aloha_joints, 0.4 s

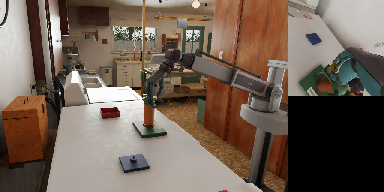R joints -11 107 257 4 -71 -14, 813 173 1151, 3 -8 -100, 92 39 -1, 23, tips 15 30 122, 24 68 123, 6 67 122, -8 28 64, -17 31 56. Torso joints 618. Base. Camera 1054 1158 1414, -18 -95 -25, -98 18 2
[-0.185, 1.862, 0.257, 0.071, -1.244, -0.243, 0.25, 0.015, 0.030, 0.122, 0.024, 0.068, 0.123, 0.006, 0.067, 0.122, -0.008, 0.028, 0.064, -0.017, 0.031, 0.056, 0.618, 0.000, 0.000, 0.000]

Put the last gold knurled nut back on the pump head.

[-0.185, 1.851, 0.256, 0.071, -1.235, -0.244, 0.09, 0.016, 0.040, 0.119, 0.023, 0.062, 0.122, 0.006, 0.063, 0.121, -0.008, 0.028, 0.063, -0.017, 0.031, 0.057, 0.618, 0.000, 0.000, 0.000]
